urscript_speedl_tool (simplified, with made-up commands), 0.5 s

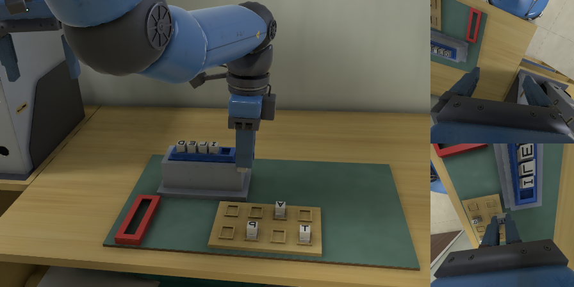R 32 412 706, -5 100 -3, 17 3 98, 17. L -301 259 758, 0 100 0, -100 0 0, 94. Camera 518, -2 48 88, 100 5 0

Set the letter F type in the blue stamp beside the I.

right: speedl(in_tool([0.069, 0.099, -0.016, 0.09, 0.12, -0.01]), a=5)
right: rq_move(223)
left: speedl(in_tool([0.000, 0.000, 0.000, 0.00, 0.00, 0.00]), a=5)
left: rq_move(0)
